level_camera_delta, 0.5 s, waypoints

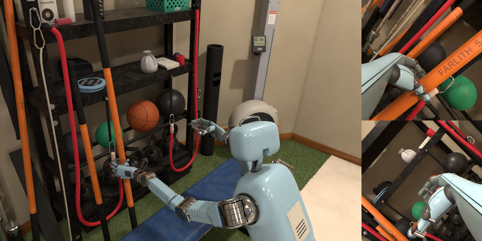R 110 812 1437, -95 0 -30, -30 -5 95, 92, tips 16 34 128, 25 142 127, 6 142 127, -11 142 122, -27 144 107. L -310 1028 1406, -2 14 99, 100 -5 3, 33, tips 17 -61 128, 25 -111 128, 7 -110 128, -11 -110 123, -28 -107 106. Camera 1660, 1 47 88, 100 -3 0

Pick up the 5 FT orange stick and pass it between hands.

R480500496500498500489t500505499i500495500m500496500r500496500l500498499 L546492446510500507485t501483498i498516496m500510497r500505499l500499500
